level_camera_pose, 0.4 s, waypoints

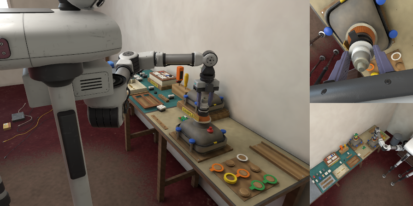R 251 460 975, 0 100 -2, 98 0 21, 47. Base. Camera 1470, 1 43 90, 100 -2 0
R563615494500600498598500521047 B500500500

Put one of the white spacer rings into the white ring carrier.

R563618494501600498598500520059
